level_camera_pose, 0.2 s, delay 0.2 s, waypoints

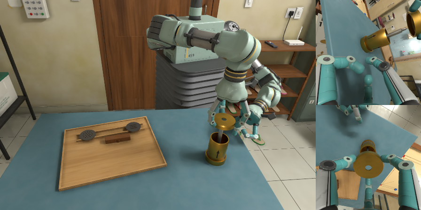R 224 416 549, 0 100 0, -5 0 -100, 68, tips 0 -41 146, 35 21 146, -38 23 146. L 313 546 632, -72 34 -61, -26 -94 -22, 9, tips 0 0 147, 16 -9 108, -16 -10 109. Base. Camera 1402, 1 55 83, 100 -1 0
R556604387500600500495500400068t500500500i500500500m500500500 L578636408428534439474406478009t500500500i500500500m500500500 B500500500

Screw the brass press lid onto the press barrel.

R556611388500600500495500400055t500532489i459479480m540476480 Lt500499500i500500501
